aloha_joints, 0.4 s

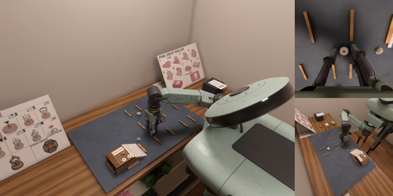R joints 70 104 -65 125 -64 101 -117, 576 -25 860, 0 0 -100, 5 100 0, 36. Torso joints 501. Base. Camera -26 522 1685, 62 -51 -60, -64 -77 1
[1.220, 1.817, -1.141, 2.174, -1.117, 1.764, -2.041, 0.30, 0.501, 0.000, 0.000, 0.000]

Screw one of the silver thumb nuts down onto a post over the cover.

[1.223, 1.805, -1.156, 2.188, -1.134, 1.754, -2.038, 0.30, 0.501, 0.000, 0.000, 0.000]
